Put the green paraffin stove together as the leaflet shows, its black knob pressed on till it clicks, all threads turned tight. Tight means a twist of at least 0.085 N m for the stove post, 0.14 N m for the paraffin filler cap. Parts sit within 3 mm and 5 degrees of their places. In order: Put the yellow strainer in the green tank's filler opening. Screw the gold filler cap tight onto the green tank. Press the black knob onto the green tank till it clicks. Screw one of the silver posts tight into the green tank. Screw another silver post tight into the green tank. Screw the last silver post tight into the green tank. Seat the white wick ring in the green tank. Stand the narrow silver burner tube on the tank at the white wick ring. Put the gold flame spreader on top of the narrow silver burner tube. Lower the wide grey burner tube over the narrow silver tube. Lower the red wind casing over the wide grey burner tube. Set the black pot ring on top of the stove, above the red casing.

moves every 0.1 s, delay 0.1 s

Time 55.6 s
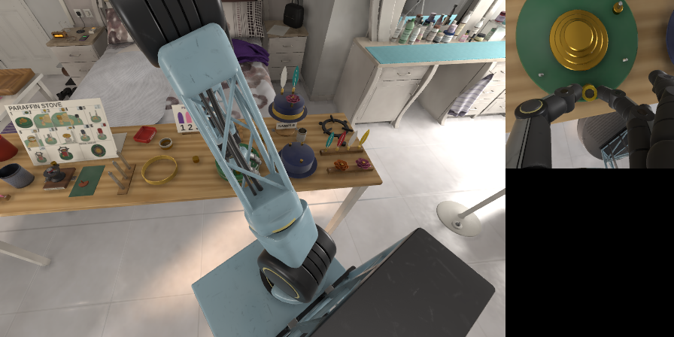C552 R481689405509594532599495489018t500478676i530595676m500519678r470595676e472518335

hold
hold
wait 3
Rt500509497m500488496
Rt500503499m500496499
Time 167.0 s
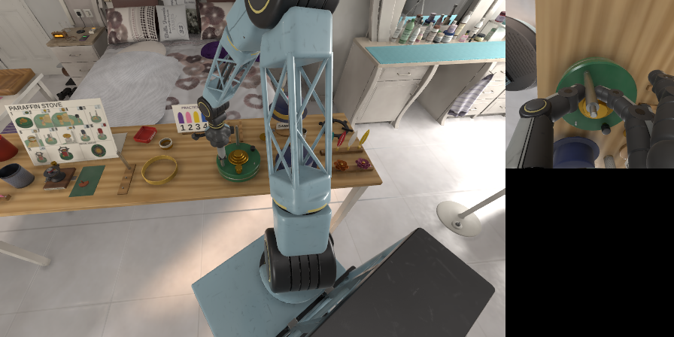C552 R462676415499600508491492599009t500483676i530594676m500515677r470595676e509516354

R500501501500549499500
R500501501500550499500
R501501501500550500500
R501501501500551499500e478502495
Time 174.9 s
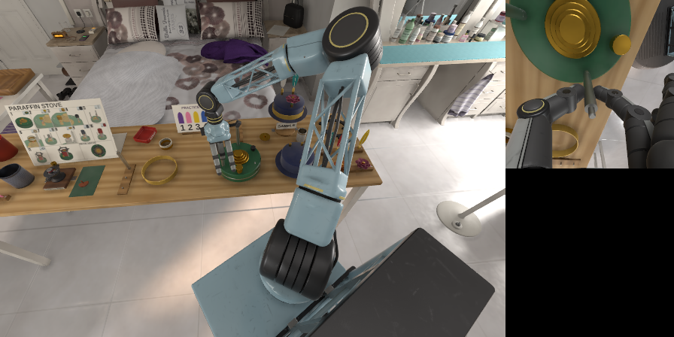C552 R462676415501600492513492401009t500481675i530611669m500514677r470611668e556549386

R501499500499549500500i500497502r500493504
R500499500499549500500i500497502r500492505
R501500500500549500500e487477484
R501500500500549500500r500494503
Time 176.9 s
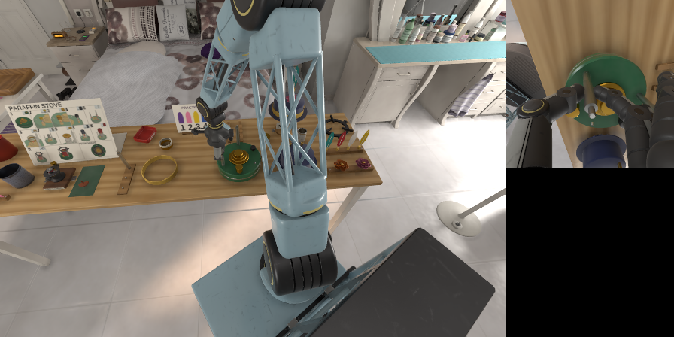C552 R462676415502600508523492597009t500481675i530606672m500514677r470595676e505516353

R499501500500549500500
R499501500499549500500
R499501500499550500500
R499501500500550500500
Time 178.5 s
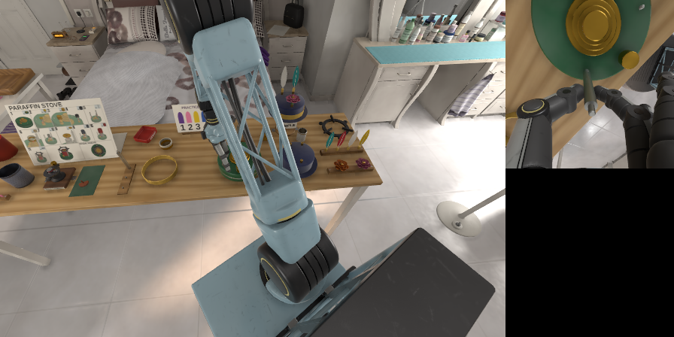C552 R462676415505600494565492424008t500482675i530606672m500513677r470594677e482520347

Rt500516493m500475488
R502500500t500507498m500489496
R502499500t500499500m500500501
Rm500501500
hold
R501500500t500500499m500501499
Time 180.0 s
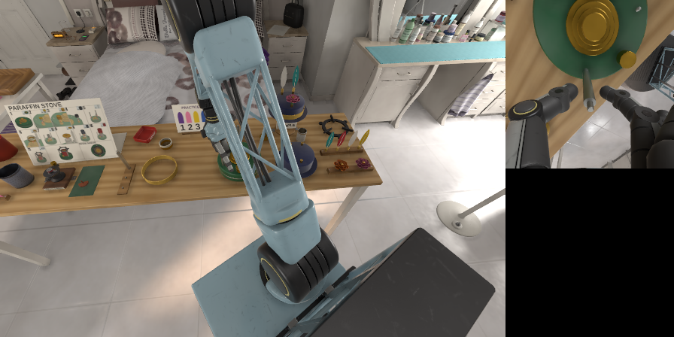C552 R462672415505600494565492424037t500468676i530623658m500528678r470622659e484516344

R496451500500496500500r500501499e516483476
R489461500499491500500
R477479501499483501500
R467492502499475502500
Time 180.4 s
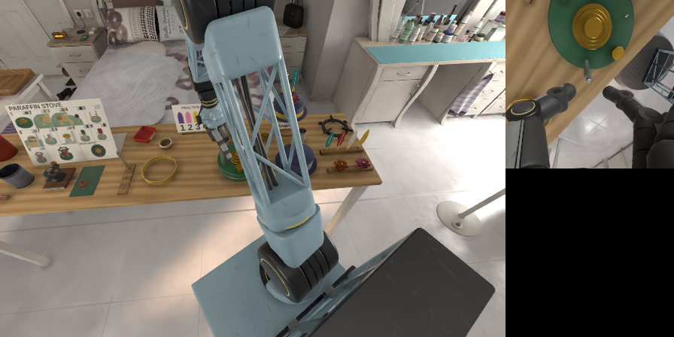C552 R460655415505600494570492429040t500467676i530624657m500531678r470624658e489511337

R456499502499466503500
R447501502499459503500
R443501502500455503500
R441500502500454504500
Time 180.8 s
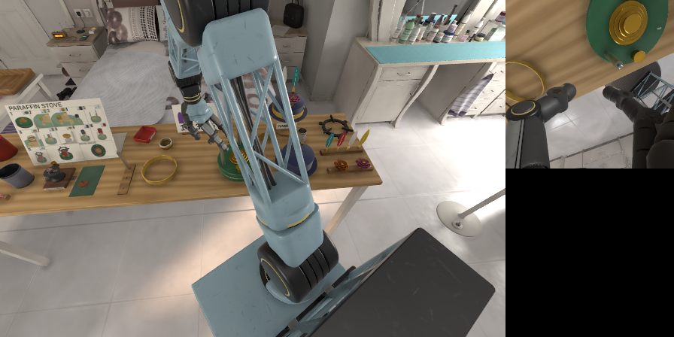C552 R440653415505600495597494475040t500467676i530624657m500531678r470624657e484515340

R441500502500454504500
R441500503500455504500e488514519
R441501502501455503500e488516520
R442500503501454503500e486518519
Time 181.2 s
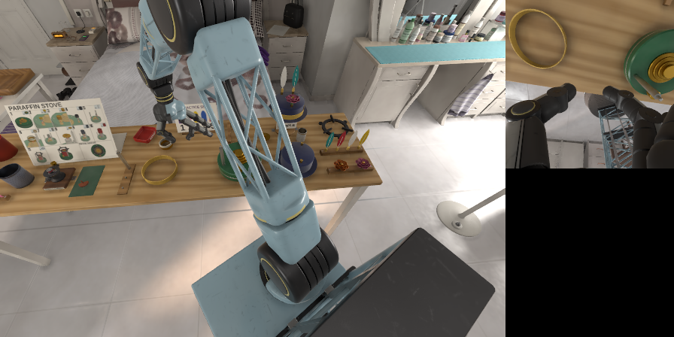C552 R415653416503600497591499541040t500467676i530624657m500531678r470624657e478521348

R442500502501454503500e484520519
R441500503501454503500
R442501502501454503500
R441500502502454503500
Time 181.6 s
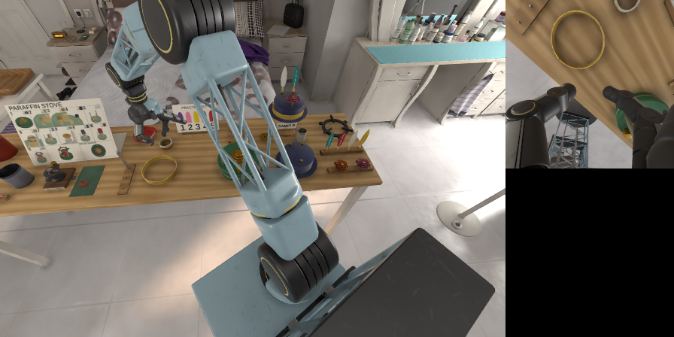C552 R391653417501600499546500589040t500467676i530624657m500531678r470624657e470531356

R441500502502454502500
R442501503502454502500
R443505503503455502500
R445509503503455502500
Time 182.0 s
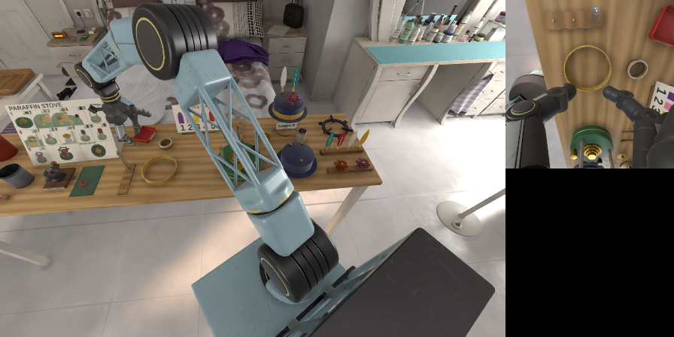C552 R367654417499600501481499598040t500467676i530624657m500531678r470624657e460544363

R449515501503458501500
R456520502503462501500e475541514
R467522502502470501500
R477520501502479501500
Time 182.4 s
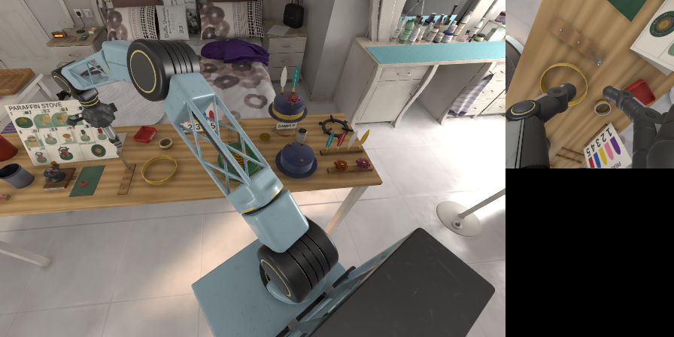C552 R348659418497600503434496575040t500467676i530624657m500531678r470624657e451557367

R487515500501488501500
R494510500501495501500
hold
hold
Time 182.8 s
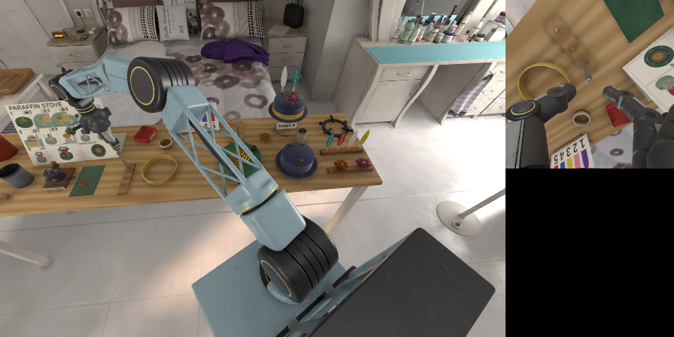C552 R341666418496600503419495559040t500467676i530624657m500531678r470624657e446566369

hold
R501506500
R501513500
R501523500
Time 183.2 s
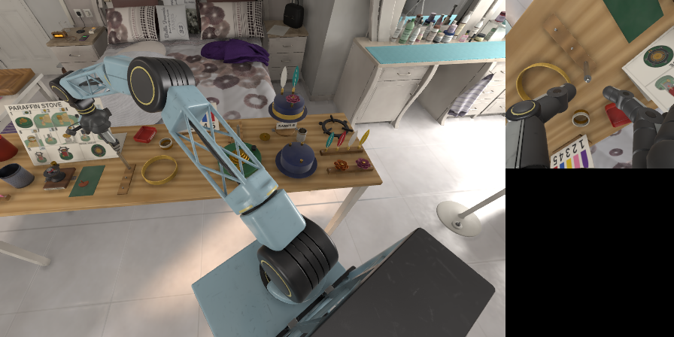C552 R341667418495600503420494559040t500467676i530624657m500531678r470624657e446566369

R500530500
R501535500
R500535500
R500529500
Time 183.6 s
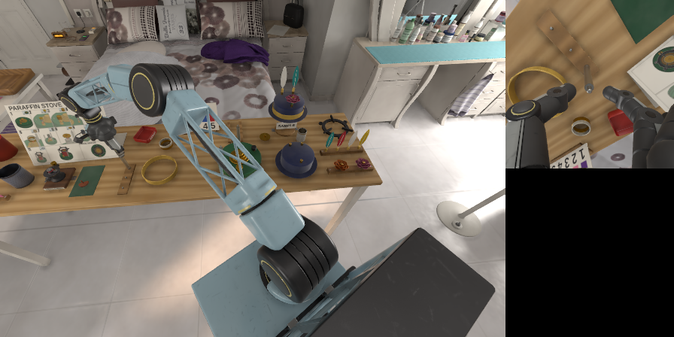C552 R342680418496600503420495559040t500467676i530624657m500531678r470624657e444572371

R500523500
R500515500
R500508500
R500503500
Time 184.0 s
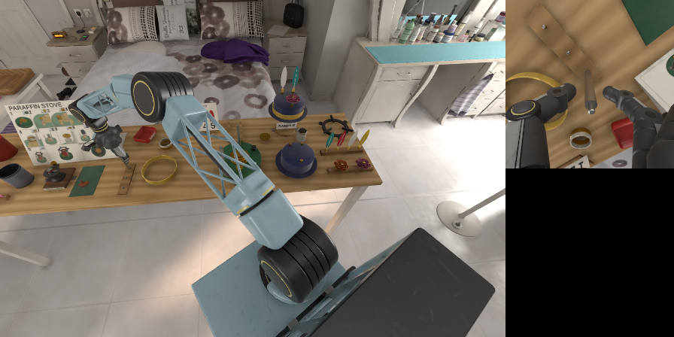C552 R341689418495600503420494559040t500467676i530624657m500531678r470624657e443575371

hold
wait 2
Rt500503500m500497500
Rt500505500m500496500
Rm500496500
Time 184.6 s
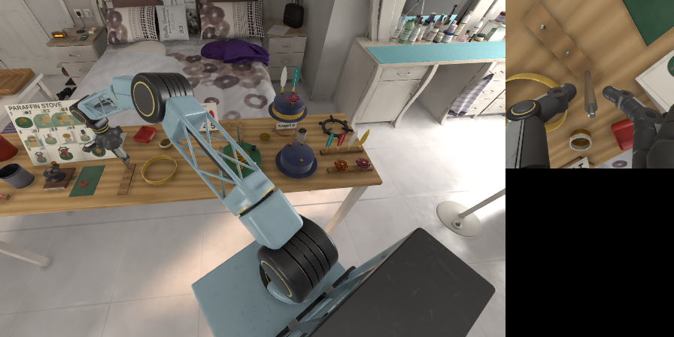C552 R341689418495600503420494559037t500469676i530624657m500529678r470624657e443575372

Rt500505500m500496500
Rt500505500m500496500
Rt500505500m500496500
Rt500505500m500496500
Rt500505500m500496500
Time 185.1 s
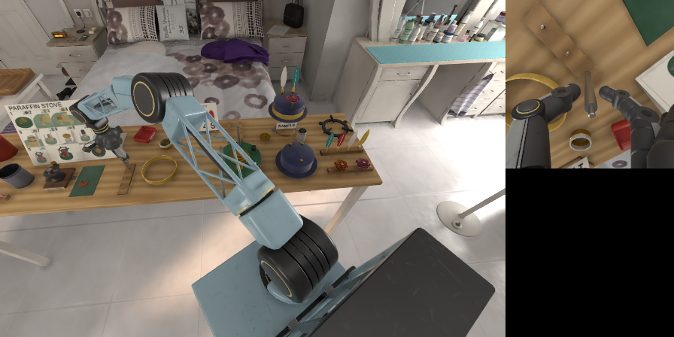C552 R341689418495600503420494559025t500475676i530624657m500524678r470624657e443575372

Rt500504500m500496500
Rt500504500m500496500
Rt500504500m500496500
Rt500504500m500496500
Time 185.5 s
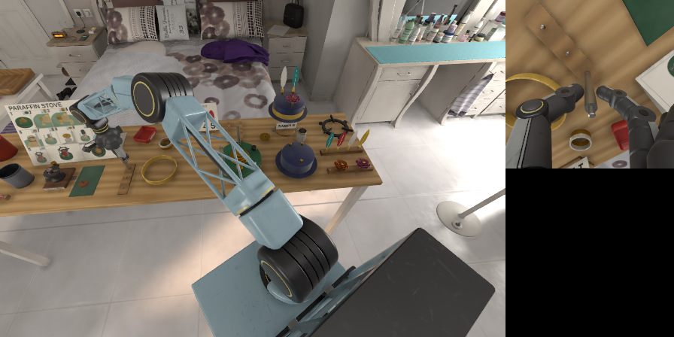C552 R341689418495600503420494559016t500480676i530624657m500519678r470624657e442575372

Rt500504500m500496500
Rt500503499m500495498
Rt500510496i500495505m500483493r500495504
Rt500517492i500493506m500473487r500493506
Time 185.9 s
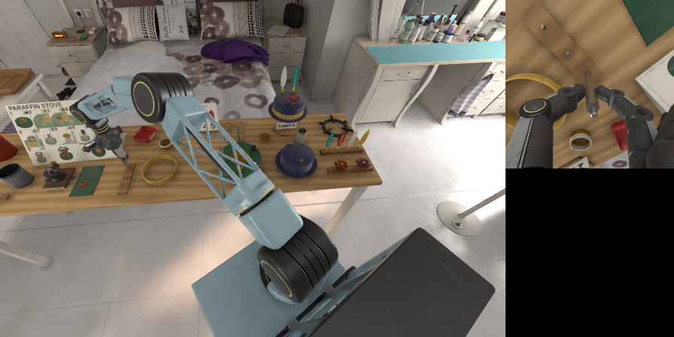C552 R341689418495600503420494559012t500482676i530624658m500517678r470623658e442575372

R500498500t500519491i500493506m500471485r500493506
R500495500t500520491i500492506m500470485r500492506
R500488500i500492506r500492506
R501479500i500492506r500492506
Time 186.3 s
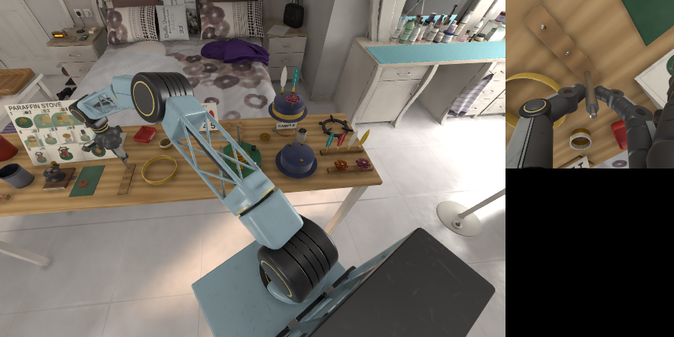C552 R341687418495600503420494559009t500483675i530614666m500516677r470614666e443574371

R501474500i500492505r500492505
R500476500i500492505r500492505
R500485500e503496501
R500493500i500493504r500493504
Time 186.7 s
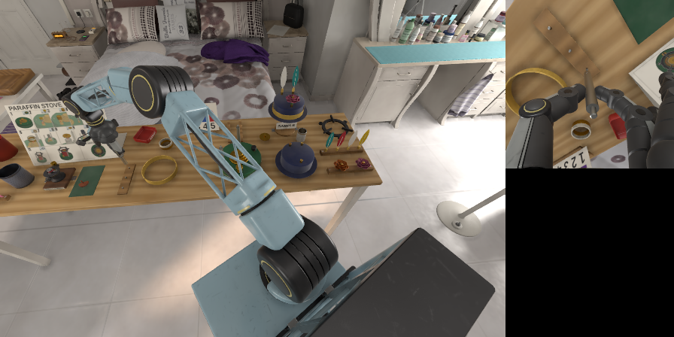C552 R341678418495600503420494559009t500483675i530605672m500516677r470605671e444570370

hold
hold
Ri500497501r500497501
R503499500500498500500
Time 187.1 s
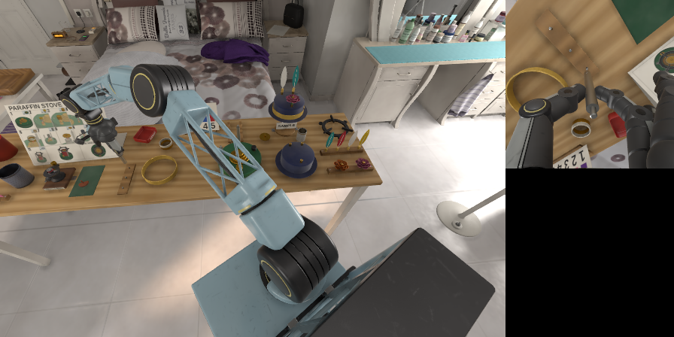C552 R342678418495600503420494559009t500483675i530600674m500516677r470600674e445570371

R508496500500496500500i500497501r500497501
R517491500500493500500i500496501r500496501
R527487500500489500500
R538483500500484500500
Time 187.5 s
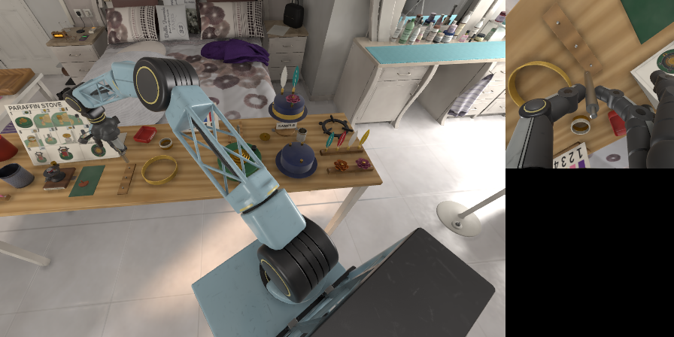C552 R348675418495600503414494551009t500483675i530595676m500516677r470595676e451564372

R547478499500480500500
R552475499500477500500
R554475499499476500500
R555475500499476499500e552470506
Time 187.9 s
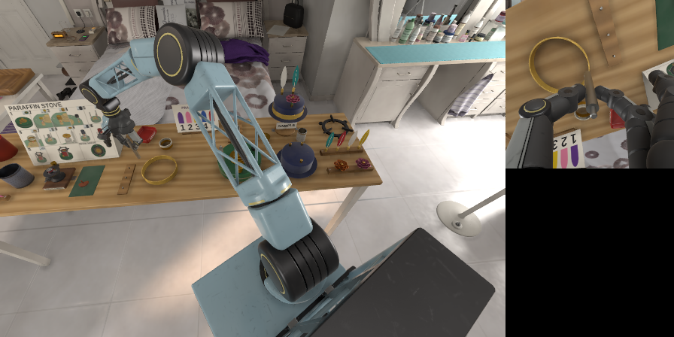C552 R368666418493600502403493521009t500483675i530594676m500516677r470594676e470548374

R555475500499476499500
R555476499499476500500
R554478497499476500500
R554482494499476499500
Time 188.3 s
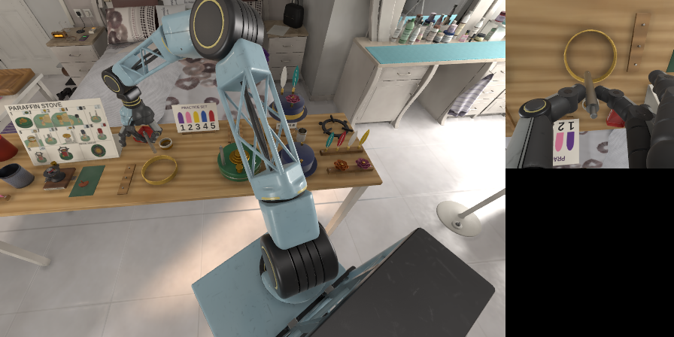C552 R391656418493600500401493487009t500483675i530594676m500516677r470594676e491537374

R555486490499476499500
R555491485499476499500
R556495482499477500500e547483490
R555498479499476500500e546485489
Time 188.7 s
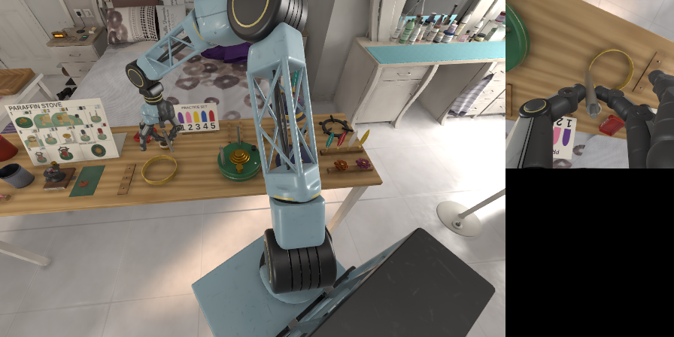C552 R414652413494600498412493454009t500483675i530594676m500516677r470594676e511527370

R555500479499476499500e545486487
R554500478499476499500e542486485
R553500479499477500500e537485480
R553500480499478500500
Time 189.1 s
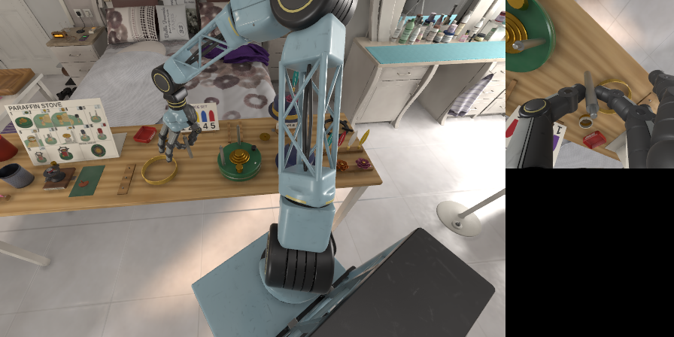C552 R437652404495600496432493427009t500483675i530594676m500516677r470594676e528521363

R551499483499478499500
R550500487499478499500
R551500496499477499500
R551500505499476500500
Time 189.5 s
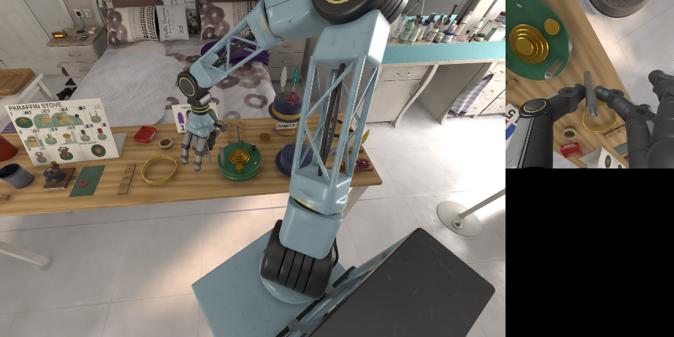C552 R458652399497600494460493409009t500483675i530594676m500516677r470594676e543517355

R550500517499476500500
R549500526499477500500
R548501531499477499500
R547503531500476499500
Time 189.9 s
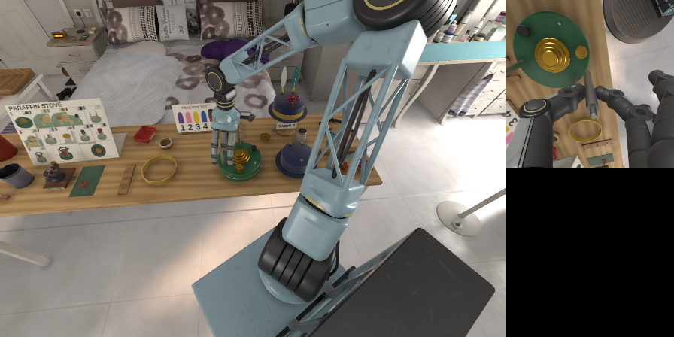C552 R478652409499600492493492401009t500483675i530594676m500516677r470594676e560522356

R544511527500476499500
R539519522500477499500e532524513
R532527515500479500500
R526532509500482500500
